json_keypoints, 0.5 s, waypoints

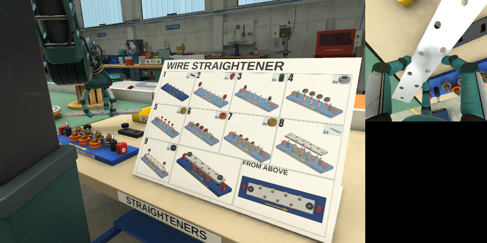R 571 142 75, 0 0 -100, -100 -7 0, 72, tips 0 -44 154, 38 22 153, -38 22 153. Base. Camera -318 -270 295, 95 12 -28, 11 -99 -5
{"arm": {"points": [571.4, 142.3, 194.5, 617.1, 145.2, 74.5, 525.7, 138.6, 74.5], "thumb": [0.0, -43.8, 154.1], "index": [38.3, 22.1, 153.3], "middle": [-38.4, 22.2, 153.2]}, "base": [0.0, 0.0, 0.000]}

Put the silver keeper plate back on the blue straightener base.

{"arm": {"points": [430.4, 128.7, 220.8, 465.4, 113.4, 100.7, 395.2, 144.0, 100.8], "thumb": [0.0, -6.0, 140.3], "index": [16.1, 9.6, 147.4], "middle": [-16.6, 9.3, 147.3]}, "base": [-0.1, 0.0, 0.000]}
